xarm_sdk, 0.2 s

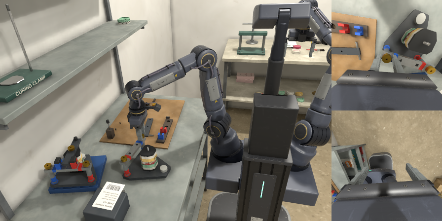R 418 -153 311, 0 0 -100, 0 -100 0, 110. L -122 519 115, 0 0 -100, -100 -8 0, 32. Base. Camera -953 124 799, 81 26 -53, 27 -96 -7
right.set_servo_cartesian([417.8, -152.8, 311.2, 180.0, 0.1, 0.0])
right.set_gripper_position(850)
left.set_servo_cartesian([-121.6, 519.3, 114.8, -179.9, 0.0, -85.5])
left.set_gripper_position(251)
base.move(0.0, 0.0, 0.0)

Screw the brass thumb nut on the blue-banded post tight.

right.set_servo_cartesian([417.8, -153.0, 311.2, 180.0, 0.1, 0.0])
left.set_servo_cartesian([-121.9, 519.0, 114.4, -180.0, -0.1, -86.1])
left.set_gripper_position(143)
